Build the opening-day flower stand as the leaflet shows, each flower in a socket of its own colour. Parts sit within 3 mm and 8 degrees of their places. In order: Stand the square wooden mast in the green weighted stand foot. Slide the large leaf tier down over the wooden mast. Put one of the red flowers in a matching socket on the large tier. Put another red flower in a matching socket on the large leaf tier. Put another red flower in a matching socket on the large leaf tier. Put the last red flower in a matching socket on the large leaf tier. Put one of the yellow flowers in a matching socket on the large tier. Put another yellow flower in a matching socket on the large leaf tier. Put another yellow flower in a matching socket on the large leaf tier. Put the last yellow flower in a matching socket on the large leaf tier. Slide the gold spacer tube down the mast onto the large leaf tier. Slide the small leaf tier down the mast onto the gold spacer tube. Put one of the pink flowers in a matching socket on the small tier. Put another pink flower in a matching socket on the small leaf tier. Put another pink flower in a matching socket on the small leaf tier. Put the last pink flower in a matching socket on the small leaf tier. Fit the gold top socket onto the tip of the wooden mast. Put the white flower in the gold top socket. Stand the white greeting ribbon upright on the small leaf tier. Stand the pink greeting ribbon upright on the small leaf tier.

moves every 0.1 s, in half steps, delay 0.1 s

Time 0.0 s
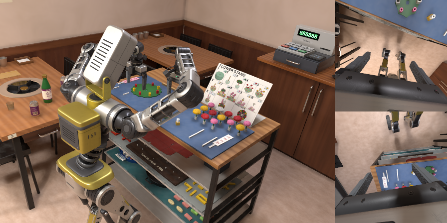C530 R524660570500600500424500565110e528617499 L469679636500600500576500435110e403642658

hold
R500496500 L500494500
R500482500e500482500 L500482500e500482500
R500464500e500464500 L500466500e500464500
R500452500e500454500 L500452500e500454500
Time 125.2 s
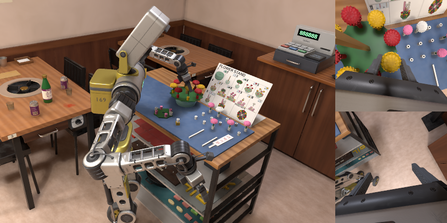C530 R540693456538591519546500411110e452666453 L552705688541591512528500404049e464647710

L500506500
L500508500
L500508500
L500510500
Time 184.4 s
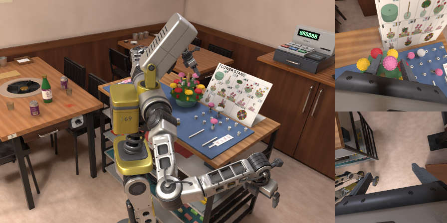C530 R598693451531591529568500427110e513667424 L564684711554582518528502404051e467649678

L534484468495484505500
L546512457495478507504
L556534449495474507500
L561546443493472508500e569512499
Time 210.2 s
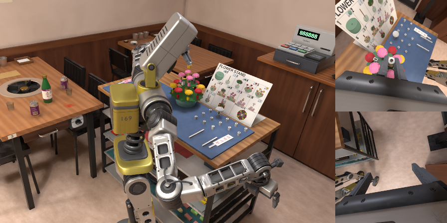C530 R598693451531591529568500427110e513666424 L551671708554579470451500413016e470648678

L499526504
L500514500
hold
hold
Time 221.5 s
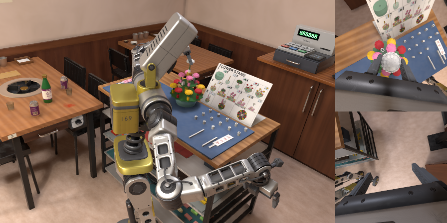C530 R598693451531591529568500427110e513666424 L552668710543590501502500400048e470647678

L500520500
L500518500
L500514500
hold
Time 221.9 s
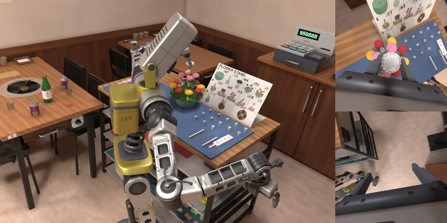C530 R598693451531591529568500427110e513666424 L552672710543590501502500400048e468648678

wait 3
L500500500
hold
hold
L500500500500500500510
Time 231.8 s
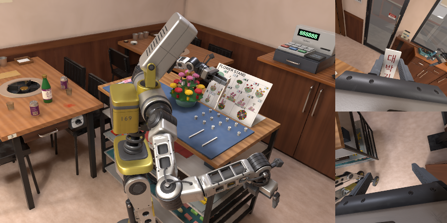C530 R598693451531591529568500427110e513666424 L587650603580518443444486418039e489655677

L471460506500516471500
L477470505499514478500
L480482504500512482500
L488498503499508488500
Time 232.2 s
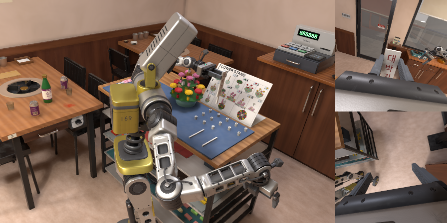C530 R597693451531591529568500427110e513666424 L582643605575504434434497425039e481654678

L494512501501504494500
L498512498
hold
hold
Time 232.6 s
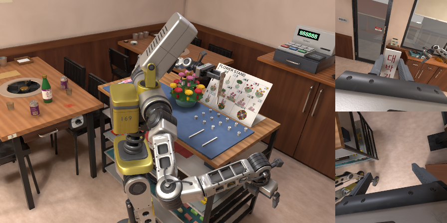C530 R598693451531591529568500427110e513666424 L580644605573500432432500427039e479657678

L500502500
hold
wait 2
B500500496
B500500489
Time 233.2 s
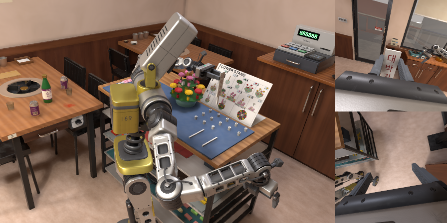C530 R597693451531591529568500427110e513666424 L580644605573501432432500427039e479657678

B500500480
R500500498 B500500470
B500500461
B500500453
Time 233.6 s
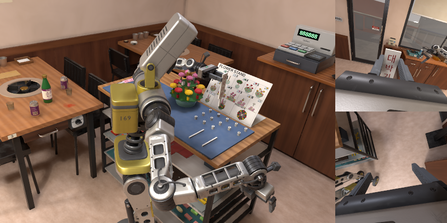C530 R592693445532591527564500423110e506666422 L583644600569501428428500431039e486657678

R498500498 L500500498 B500500445
B500500438
L500498498 B500500432
B500500428
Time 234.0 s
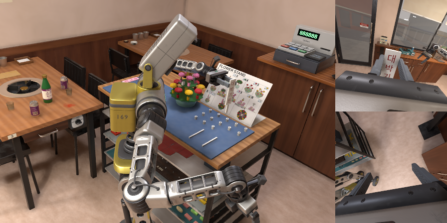C530 R574693428536591522551500414110e486667420 L590645582557501418418500443039e507657675

B500500423
R500500498 L500500500 B500500420
B500500418
B500500417
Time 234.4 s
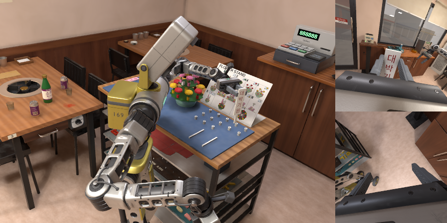C530 R545693410540591513531500405110e457667421 L596644556537501407407500463039e535657666

L500500500 B500500417
B500500419
B500500421
B500500425
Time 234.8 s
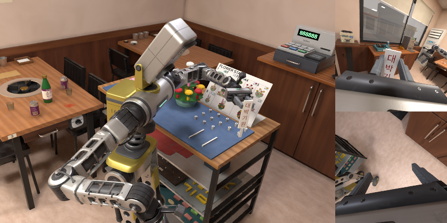C530 R510693398542591503507500400110e427667431 L594644528513501401401500487039e562657648

B500500429
B500500434
B500500440
L500500502 B500500448
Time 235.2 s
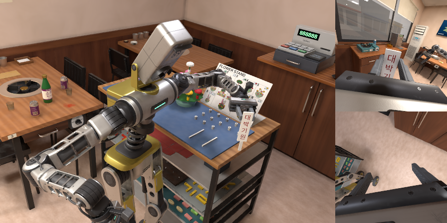C530 R477693395542591494485500401110e404667444 L588644504492501400400500508039e582657629

R502500502 B500500456
B500500465
B500500473
R502500500 B500500482
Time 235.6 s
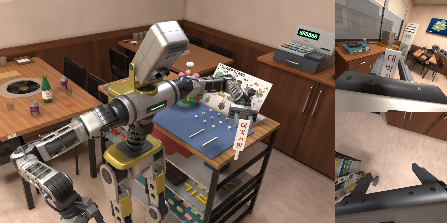C530 R457693397541591488472500404110e391667456 L581644489478501402402500522039e592657614

R504500499 L502500502
R502500500 B496500499
B488500501
B478500500
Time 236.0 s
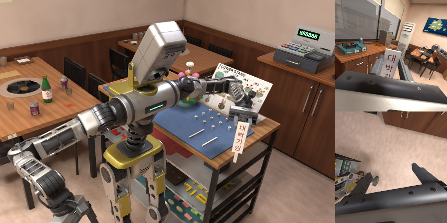C530 R453693397540591487469500405110e388666458 L579644487475501403403500525039e594657611

B468500500
B459500500
B451500501
B444500501
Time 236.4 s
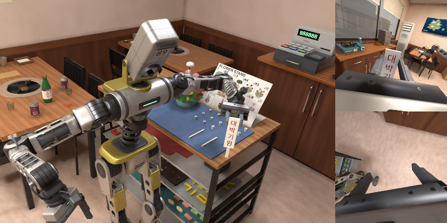C530 R444693407540591487469500405110e379666468 L571645496475501403403500525039e585657620

B439500501
B435500501
B432500502
B430500502
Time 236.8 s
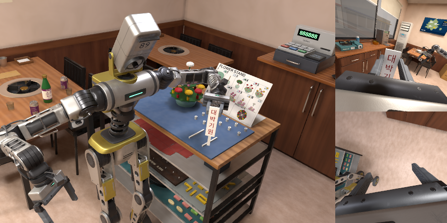C530 R427693425540591487469500405110e362666486 L553644515476501403403500524039e568657639

B430500501
B432500501
L500500500 B436500501
B441500501
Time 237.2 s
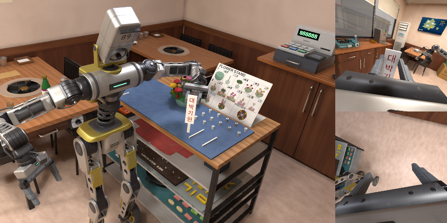C530 R407693447540591487470500405110e342666508 L533644537476501403403500524039e547657662

B447500501
B453500501
B461500501
B471500500
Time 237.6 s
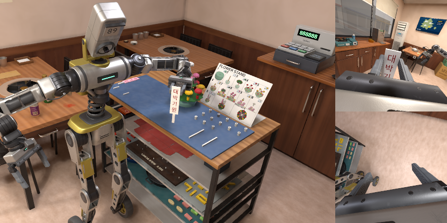C530 R392693464540591487470500405110e327666524 L517644555477501403403500523039e531657679

B481500500
B491500500
B498500503
B501500510
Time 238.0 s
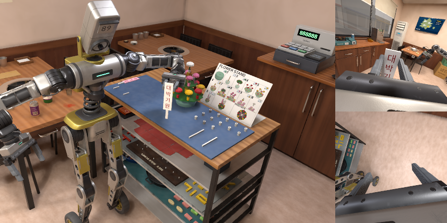C530 R386693471541591487470500405110e320666531 L511644562477501403403500523039e524657686

B500500520
R502500500 L500500502 B499500530
B499500539
L500500502 B500500547
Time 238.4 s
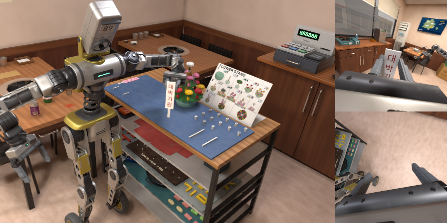C530 R394693470541591490475500403110e325666526 L514644567482501402402500518039e521657692

R502500500 B500500555
B500500562
L500500502 B500500568
B500500573
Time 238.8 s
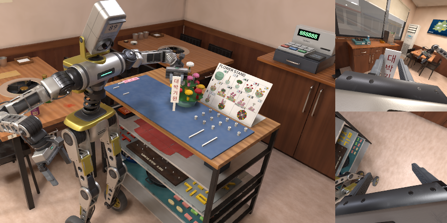C530 R418693469542591496491500400110e342666513 L522644584498501400400500502039e508657709

R502500502 B500500577
B500500580
B500500582
B499500583
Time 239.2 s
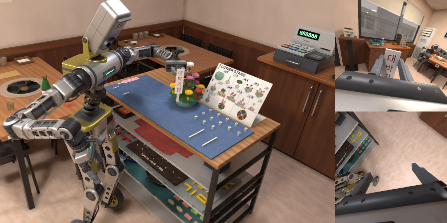C530 R453693475542591506513500401110e368666501 L527644610520501402402500480039e486657728

B499500582
B500500580
B501500578
B500500574
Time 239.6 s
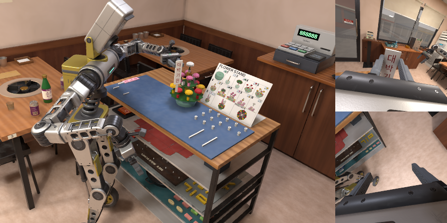C530 R486693489539591516537500407110e398666494 L526644639543501410410500457039e457657743

B500500569
B500500563
R500500498 B500500557
B500500549
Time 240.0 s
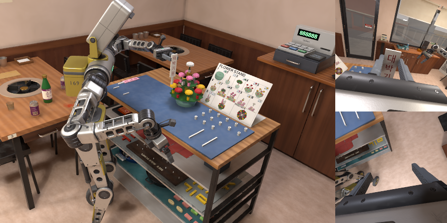C530 R512693508535591523555500417110e424666494 L520644662561501421421500439039e431657750

R498500498 B500500541
B500500532
L502500498 B500500523
R500500498 B500500513
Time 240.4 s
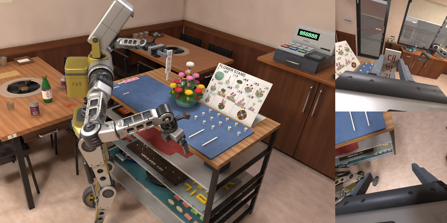C530 R526693521532591528566500424110e440666496 L514644676570501429429500430039e414657752

L502500498
hold
R500500498
hold
